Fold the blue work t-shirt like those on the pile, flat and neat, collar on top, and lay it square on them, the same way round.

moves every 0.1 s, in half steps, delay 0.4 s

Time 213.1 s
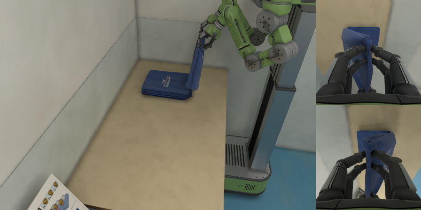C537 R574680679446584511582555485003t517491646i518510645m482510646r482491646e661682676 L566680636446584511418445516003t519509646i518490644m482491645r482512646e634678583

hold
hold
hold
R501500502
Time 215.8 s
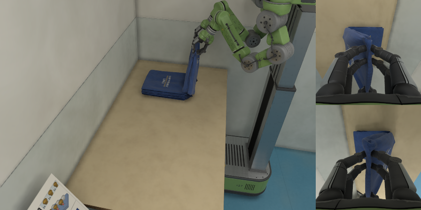C537 R565690681452587510586549484003t517491646i518510645m482510646r482491646e655685675 L557690638452587510414451516003t519509646i518490644m482491645r482512646e631681586

R476522504498500494500 L477522503499500494500
R477520503498500496500 L477520503499502494500
R477520503500500496500 L476520504498502494500
R477520503499500494500 L477522503498500494500
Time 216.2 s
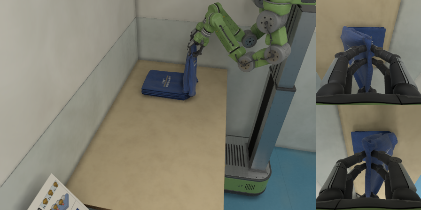C537 R560695682457590509588545483003t517492646i518511645m482510646r482491646e649685675 L552695639456589509412455517003t519509646i518490644m482491645r482512646e627681589

R476522504498502494500 L477520503499500494500
R476522504498502494500 L476520504499500494500
R477522503499500494500 L476520504499500494500
R477520503499500494500 L477522503499502494500
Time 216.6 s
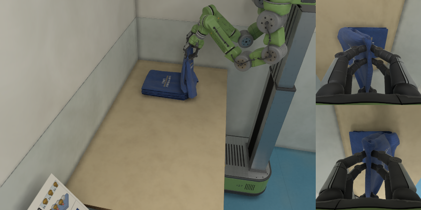C537 R554700683460591509590541483003t517492646i518511645m482510646r482491646e644686676 L546700640461592508410460517003t519509646i518490644m482491645r482512646e622682592

R477520503498500494500 L477522503498502496500
R476520504498500494500 L477522503498500496500
R476522506499500494500 L477520503499500494500
R476520504500502496500 L476520504499500494500
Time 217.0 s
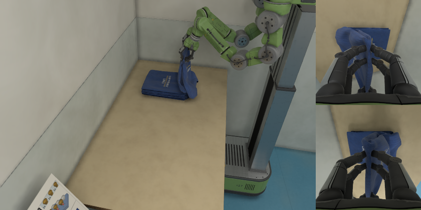C537 R548706684466594508592535483003t517492646i518511645m482510646r482491646e636685676 L540706641466594507408465518003t519509646i518490645m482491645r482512646e616681595

R477520503498502496500 L475522502499500494500
R477522503498500494500 L476522504499502494500
R476522506499500494500 L477520503500502496500
R476520504500500496500 L477520503500500496500
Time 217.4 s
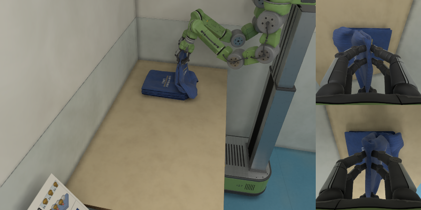C537 R543711685470595507593531482003t517492646i518511645m482510646r482491646e632685677 L535710642469595506407469518003t519509646i518490645m482491645r482512646e613681596

R477522503498500494500 L476522504498500494500
R477520503498500494500 L476522504498500494500
R477520503498500496500 L477520503500500496500
R477522503500500496500 L477520503499500494500
